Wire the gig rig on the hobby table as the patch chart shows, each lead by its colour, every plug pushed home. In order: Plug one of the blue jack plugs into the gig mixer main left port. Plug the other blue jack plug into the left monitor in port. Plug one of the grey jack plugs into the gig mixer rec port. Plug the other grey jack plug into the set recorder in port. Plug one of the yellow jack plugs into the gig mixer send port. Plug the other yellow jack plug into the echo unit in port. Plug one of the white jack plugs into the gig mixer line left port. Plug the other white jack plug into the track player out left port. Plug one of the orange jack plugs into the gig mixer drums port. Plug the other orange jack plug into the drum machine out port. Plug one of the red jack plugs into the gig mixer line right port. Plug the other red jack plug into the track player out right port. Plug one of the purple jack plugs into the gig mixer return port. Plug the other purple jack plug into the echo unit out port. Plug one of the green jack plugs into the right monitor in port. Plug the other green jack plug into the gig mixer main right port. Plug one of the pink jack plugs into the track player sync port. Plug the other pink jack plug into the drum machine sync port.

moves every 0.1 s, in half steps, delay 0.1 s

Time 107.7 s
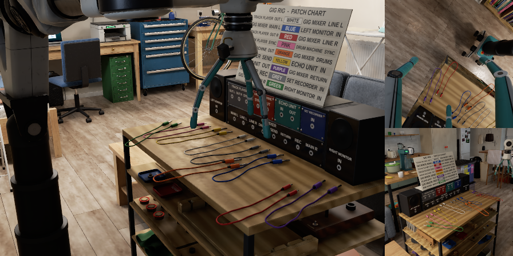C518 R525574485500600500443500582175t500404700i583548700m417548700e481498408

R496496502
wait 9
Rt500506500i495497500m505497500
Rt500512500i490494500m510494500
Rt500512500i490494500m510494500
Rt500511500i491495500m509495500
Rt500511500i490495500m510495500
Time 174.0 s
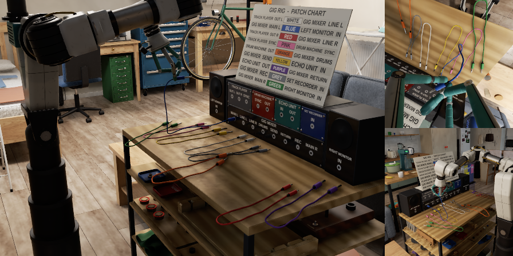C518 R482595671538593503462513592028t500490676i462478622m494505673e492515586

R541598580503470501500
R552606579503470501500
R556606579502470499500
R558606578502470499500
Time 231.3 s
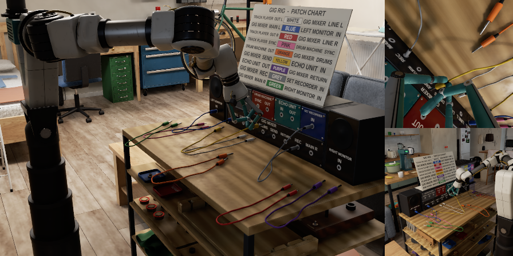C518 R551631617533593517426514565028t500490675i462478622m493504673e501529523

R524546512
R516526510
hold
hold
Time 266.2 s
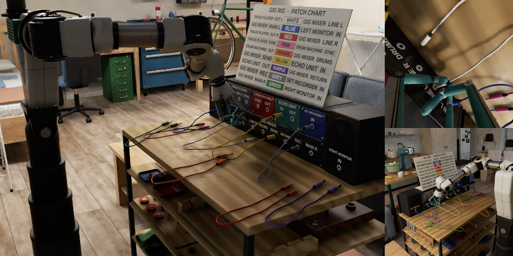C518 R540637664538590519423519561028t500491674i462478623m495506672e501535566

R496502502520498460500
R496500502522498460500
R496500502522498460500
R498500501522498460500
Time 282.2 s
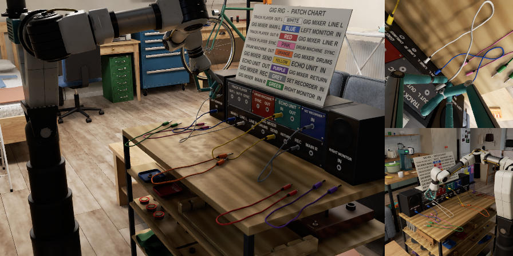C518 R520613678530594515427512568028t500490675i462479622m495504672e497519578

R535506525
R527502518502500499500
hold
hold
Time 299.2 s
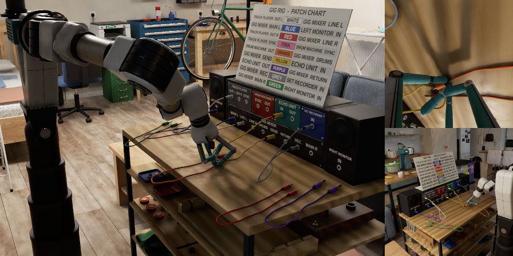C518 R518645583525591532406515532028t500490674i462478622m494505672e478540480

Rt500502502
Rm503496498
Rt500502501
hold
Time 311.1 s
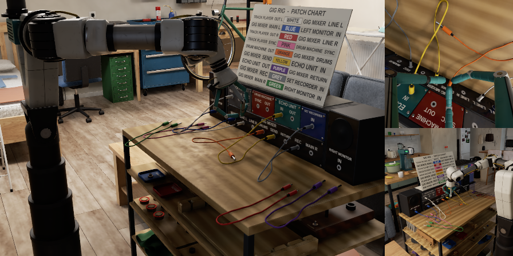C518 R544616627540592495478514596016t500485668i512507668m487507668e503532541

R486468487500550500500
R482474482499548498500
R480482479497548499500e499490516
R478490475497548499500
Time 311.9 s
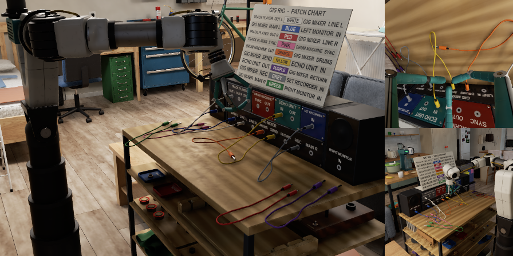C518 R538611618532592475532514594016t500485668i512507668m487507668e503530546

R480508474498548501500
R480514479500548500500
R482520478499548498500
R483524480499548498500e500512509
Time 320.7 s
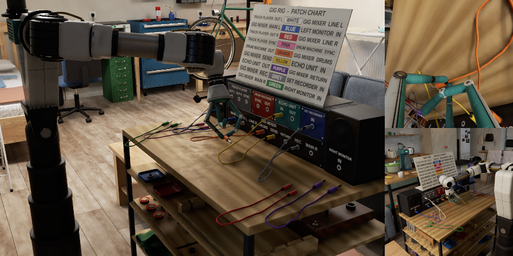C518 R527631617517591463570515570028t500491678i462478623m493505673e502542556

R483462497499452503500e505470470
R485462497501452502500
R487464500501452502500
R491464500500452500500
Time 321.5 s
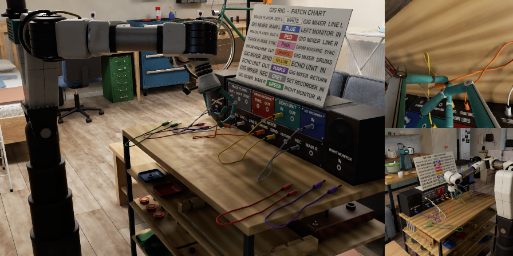C518 R527621618532592477523516596028t500491678i462478623m493505673e503534545

R516468505501452502500
R514466506500452500500e499478467
R514466506500452500500e498474465
R514468506500452500500
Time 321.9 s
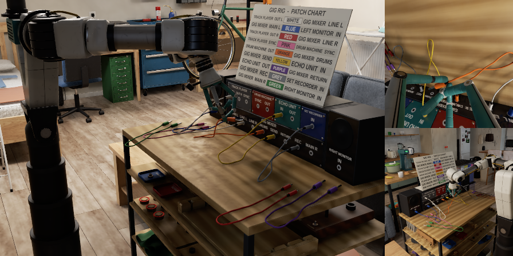C518 R529616619536592485500516599028t500491678i462478623m493505673e503531540

R519470506501452502500
R519476506501452502500
R523482506501452502500
R526488507500452500500
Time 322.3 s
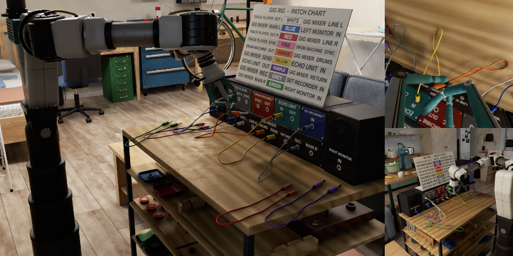C518 R533612621538593497470516594028t500491678i462478623m493505673e502528534

R529494508500452500500
R531498509500452500500
R531500509500452500500
R533500508500452500500
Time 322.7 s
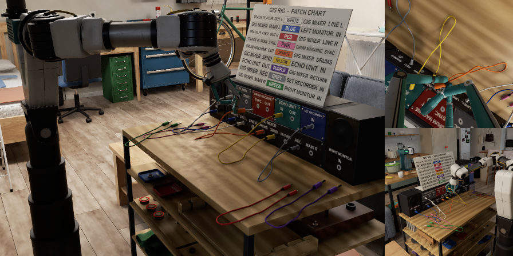C518 R538612623537593505449516584028t500491678i462478623m493505673e502528529

R532500510501452502500e495496478
R535502511503456501500
R537504515502466499500
R538510517500476500500
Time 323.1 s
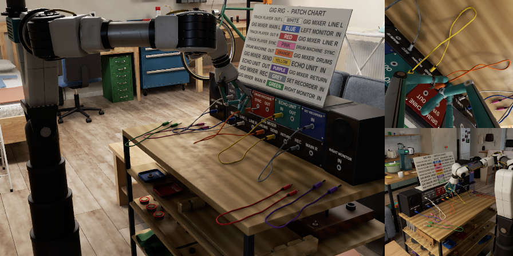C518 R545613625533593516427515567028t500491678i462478623m493505673e501528526

R531508518500486500500
R523506515
R513502509
R505500504
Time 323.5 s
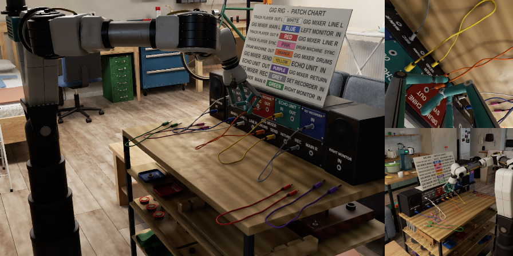C518 R549614628532593517423515562028t500491678i462478623m493505673e502529528

hold
hold
hold
hold
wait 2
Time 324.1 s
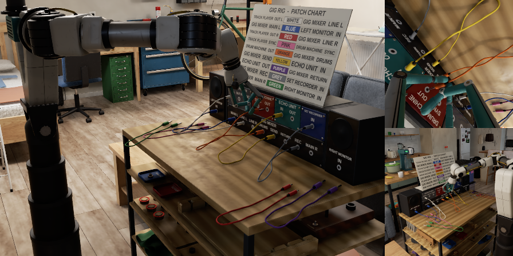C518 R550614628532593518423515562028t500491678i462478623m493505673e502529528

R503498501497496499500
R507498501496494500500
R511498503496492500500
R512498505496492502500
R510498506
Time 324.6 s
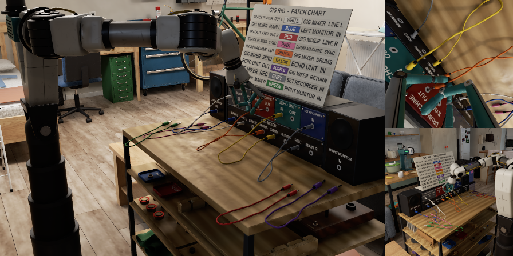C518 R551615628531593517421516559028t500491678i462478623m493505673e502529530

R509496504
R509496504
R507496505
R505498506
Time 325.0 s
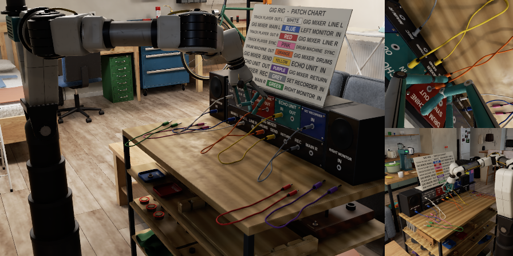C518 R553615629531594517420516558028t500491678i462478623m493505673e502529531

R505498506
hold
hold
hold
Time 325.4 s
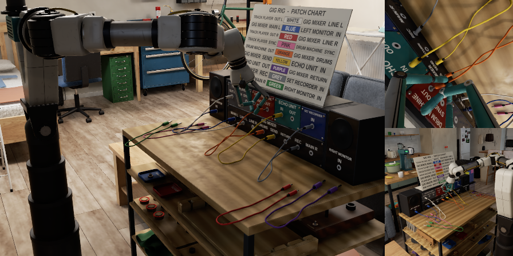C518 R554615630531594517420516558028t500491678i462478623m493505673e502529532

hold
R499496503
R502496504
R507496505
R511496508
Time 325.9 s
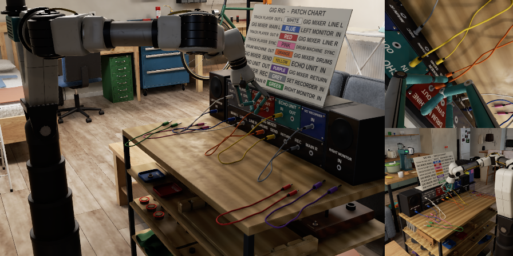C518 R555615630531594517420516558028t500491677i462478623m494506673e502529533

R513498509
R516496510
R516496510t500501500
R514496511t500502501
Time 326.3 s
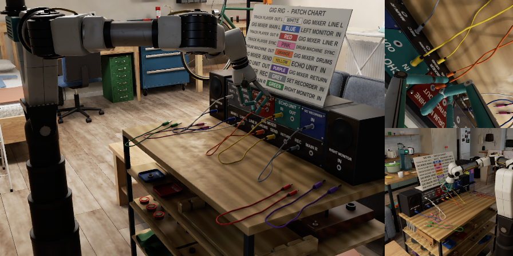C518 R557615631530594517420516558027t500492677i462478623m495506673e502529534

R514494511
R517496511t500501501
R518496513t500499501m501493498
R519496515
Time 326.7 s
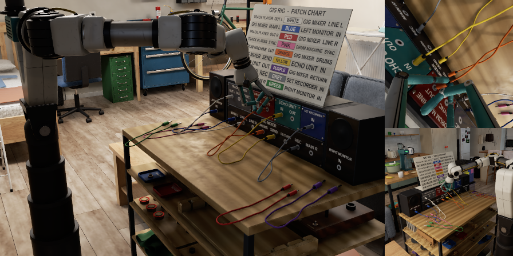C518 R558615631530594517420516558026t500494677i462478623m495508673e503530536

R518496513
R513496512
hold
hold
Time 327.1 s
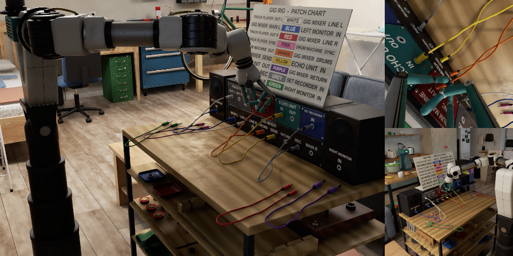C518 R560615632531594517420516558027t500493677i462478623m495507673e503530537

R504496507
R499496503
R495496503
R491496500
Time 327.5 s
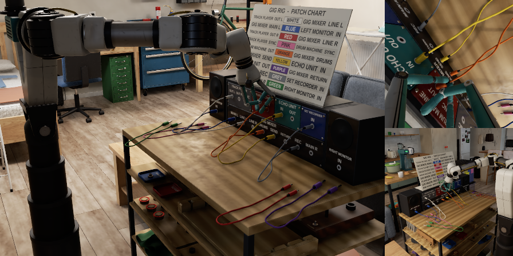C518 R560615632531594517420516558027t500493678i462478623m495507673e503530537

hold
hold
R496496500
hold
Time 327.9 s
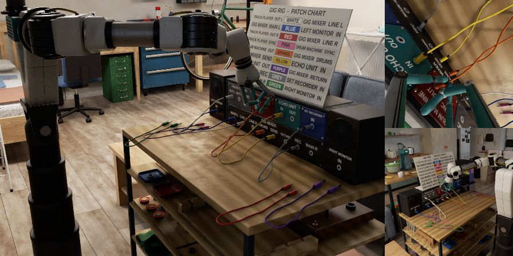C518 R559615632531594517420516558028t500491679i462478623m493505674e503530536

Rm503496497
hold
Rt500505487i536521542m503497493
Rt500499487i541524543m499499492
R496496500t500492488i544525533m494502491
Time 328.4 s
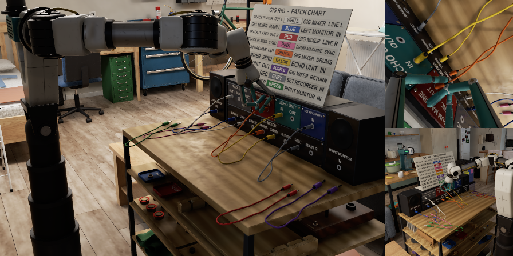C518 R559615632531594517420516558005t500490668i494497660m493506668e503530536

R493492499t500492494i521512509m493501493
R492492497t500497500i513508505m496501500
R491490496t500501503
R482482491m500501504
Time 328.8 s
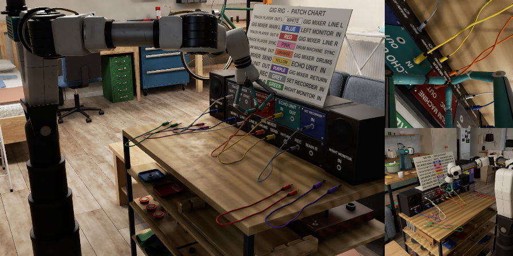C518 R558614632531594517420516558016t500485666i511507667m487507666e503529535

R470472486e497482477
R458464474
R448462459
R443470437498498501500
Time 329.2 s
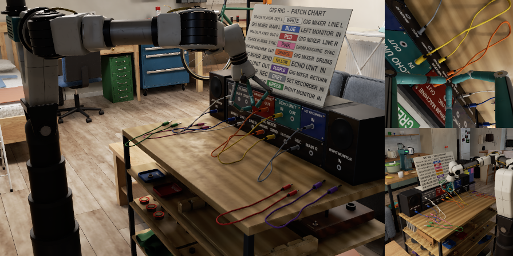C518 R553610628531594517420516558016t500485667i512507667m487508668e502526530

R444482412498496501500
R451498390498494501500
R460506377501494502500
R476510369501492502500e452506374
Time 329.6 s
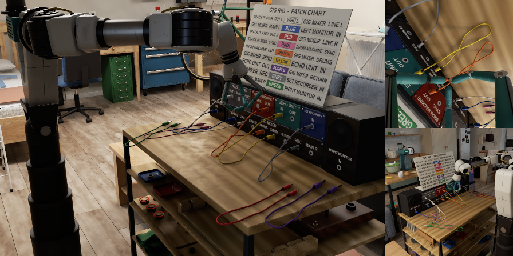C518 R545608612530594517419516556016t500486667i512507667m487508668e497526512

R496508365
R515506362499492503500
R528504362
R537504362499494503500
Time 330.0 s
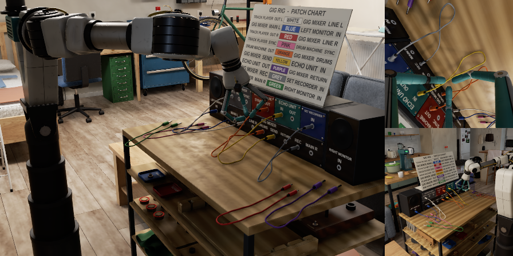C518 R547610590529594519416515553016t500486667i512507667m487508668e488527493

R539504361499494503500
R541502360500492500500
R539502361500492500500
R537508362500494500500
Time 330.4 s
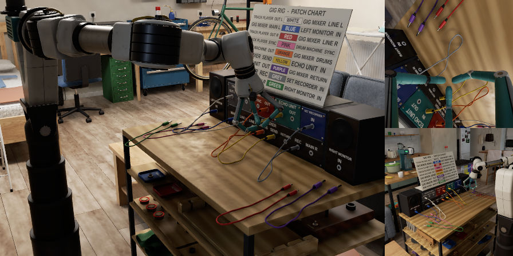C518 R555611564527594520414514549016t500486667i512507667m487508668e478529480

R533520366498494501500
R528536371499494503500
R520550377499494503500
R513550394500494500500
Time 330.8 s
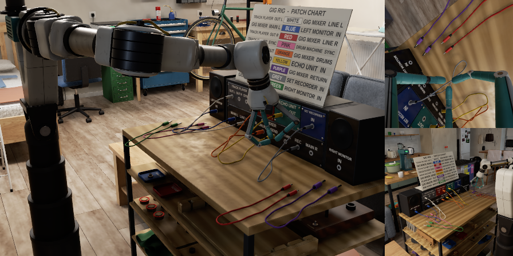C518 R559616546525595521412513546016t500486667i512507667m487508668e470531473

R507544418
R502528447
R499514471
hold
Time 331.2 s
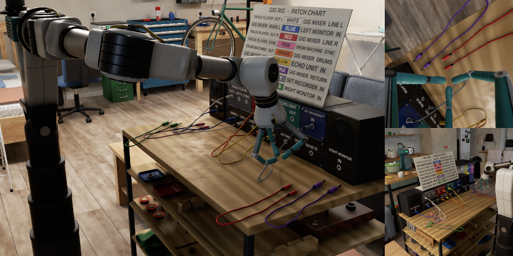C518 R560622535525594522411513544016t500486667i512507667m487508668e467532470

hold
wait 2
Ri494496503
Ri488493493
Ri488493492
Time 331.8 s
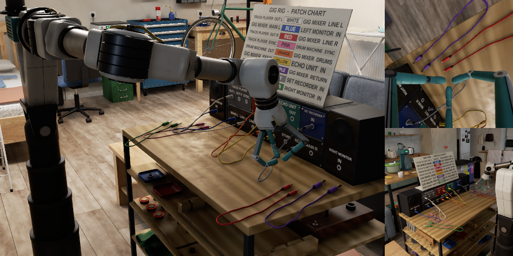C518 R560622534525594522411513544014t500486667i509505669m487508668e467532470

R498498501i488493491
Ri489494490
Ri490494490
Ri490494490
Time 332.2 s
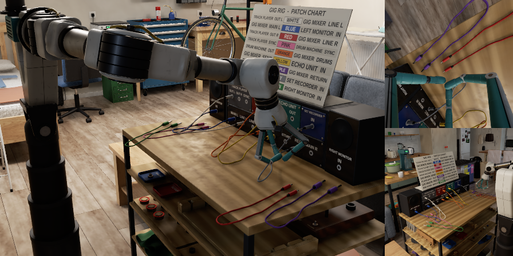C518 R560623534525594522411513544012t500486667i493496655m487508668e467532470

Ri491495489
Ri491495489
Ri492495490
Ri493496493
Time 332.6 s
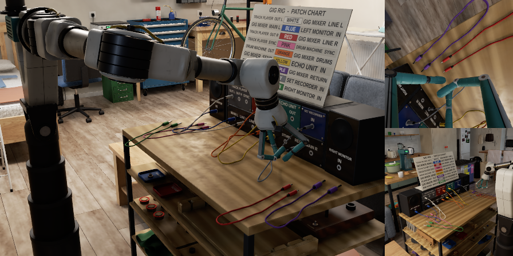C518 R561623534525594522411513544021t500486667i481489642m487508668e467532470

Ri493496494
Ri493496494
Ri493496494
R496506502i497498497
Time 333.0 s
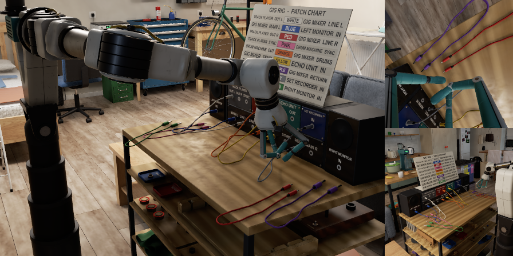C518 R561623534525594522411513544029t500486667i471483632m487508668e467532470

R496524502i497498497
R499550503i497498497
R500576504500498500500e525504519
R501588506i497499497
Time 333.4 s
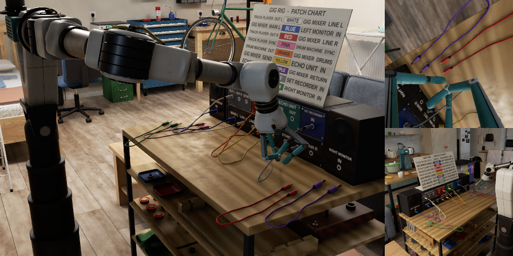C518 R561630535524595522411513544032t500486667i467481629m487508668e469533471

R502588504i497499497
R500574504i497499497
R499558503i497498497
R501538506i498498497
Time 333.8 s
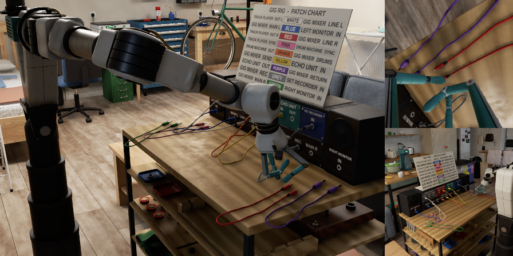C518 R561642535524595522411513544034t500486667i464480626m487508668e473534475

R502524504i498499497
R500512504
hold
hold
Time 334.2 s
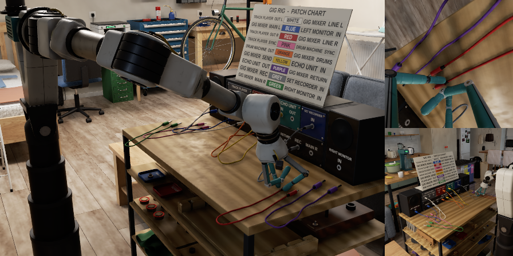C518 R562646536524594522411513544036t500486667i462479622m487508668e474535476

hold
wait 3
Rt500502502m503498502
hold
Rt500502502
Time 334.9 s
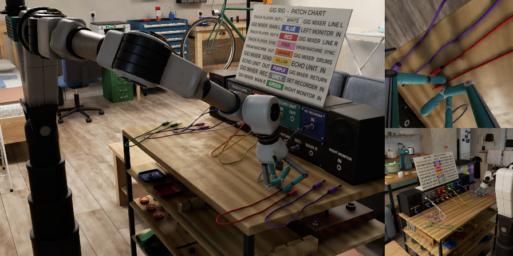C518 R562646536525594522411513544033t500487669i462479622m489506669e474535476

Rt500502502m503498502
Rt500502502
Rt500502502m503498501
Rt500502502m504498499
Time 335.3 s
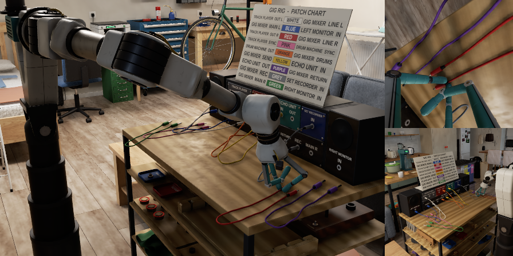C518 R562646536525594522411513544030t500489671i462479622m492504671e474535476

R496500502t500502502m504498499
Rt500502502m504498499
Rt500502502
Rt500502502
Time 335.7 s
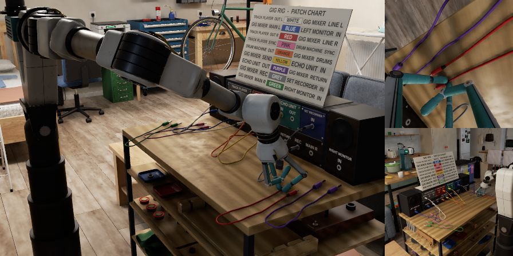C518 R562645536525594522411513544028t500490673i462479622m494505672e474535476

Rt500502502m503497498
hold
hold
Rt500502500m502496498
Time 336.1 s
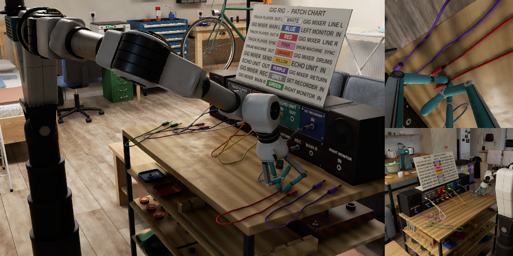C518 R562645536525594522411514544028t500491674i462479622m495506672e474535476

hold
hold
R495504503
R495500503
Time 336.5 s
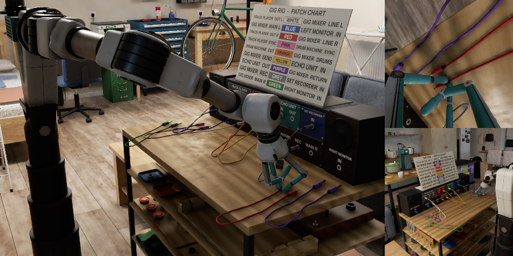C518 R562645536525594522411513544028t500491674i462479622m495505672e474535476

R495492503
R495480503
R493456504
R487430502
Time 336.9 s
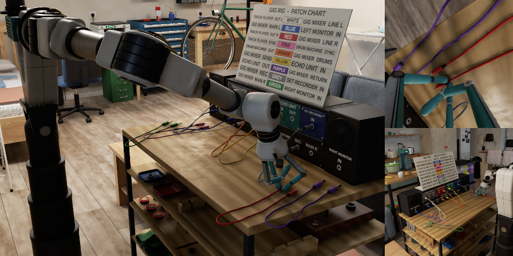C518 R562643536525594522411513544028t500490674i462479622m494505672e473535475

R478404500
R468384498500502500500
R458370497
R453364499500504500500
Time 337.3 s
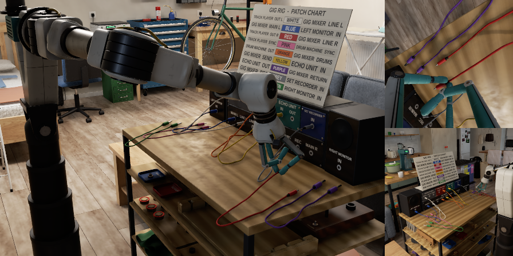C518 R558626536525594522411513544028t500490675i462479622m494505672e466532469

R448366508
R444374522499504503500
R439388547499504503500
R434400569501504502500
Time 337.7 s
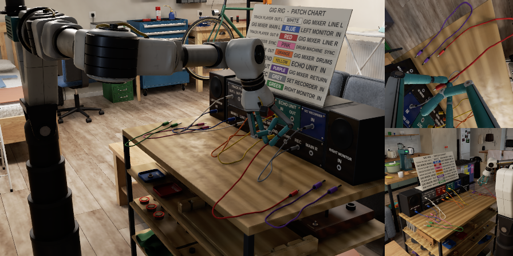C518 R550606538526594521412513547028t500490675i462479622m494505672e460531465

R432408586500504500500
R430412596500504500500
R429414599
R430416601501504502500
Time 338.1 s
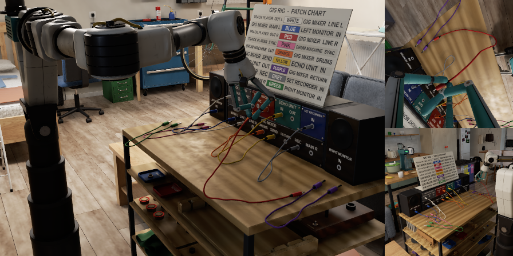C518 R539592553526594521414514549028t500490675i462479622m494505672e462529466

R430416601
R428416602501504502500
R428418602
R428418602500504500500
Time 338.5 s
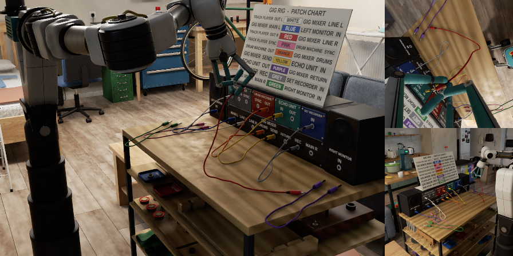C518 R527577571527594521415513551028t500490675i462479622m494505672e470526473

R428428606e551442557
R428438609500504500500
R428450615
R426460619501504502500
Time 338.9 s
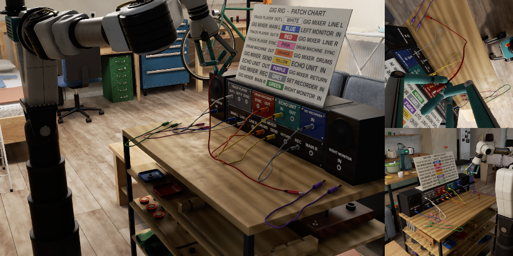C518 R517568586527594520416514552028t500490675i462479622m494505672e480516484

R426468623501504502500
R426470623501504502500e554446605
R426472623500504500500e549446614
R423476622500504500500e541444616
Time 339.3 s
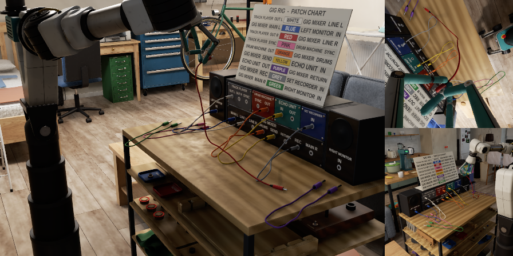C518 R504563609528594519417513555028t500490675i462479622m494505672e490507502

R420482620
R416490617503504501500
R413494616
R411496615502504499500e514464630
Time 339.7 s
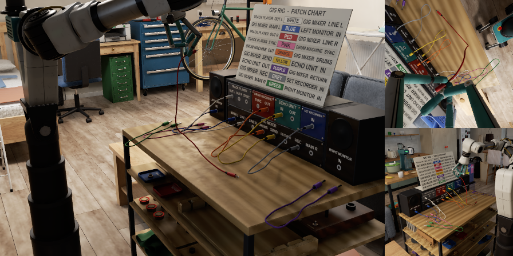C518 R493561625528594519418513556028t500490675i462479622m494505672e495499524

R412498614500504500500e507464633
R419502609e499468626
R444516589503504501500
R477534561
